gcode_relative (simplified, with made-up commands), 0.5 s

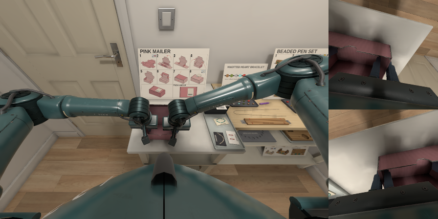R 408 -53 16, 26 -3 -97, 1 100 -3, 7. L 412 84 27, 28 3 -96, 1 100 3, 16. Base. Head 0 46. Camera 109 0 477, 70 0 -72, 0 -100 0

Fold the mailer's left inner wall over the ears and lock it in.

T1 G91 G1 X0.0 Y0.0 Z0.0 A0.0 B0.0 C0.0 S5.9
T2 G91 G1 X0.6 Y4.8 Z-5.5 A2.0 B-0.1 C0.0 S6.5
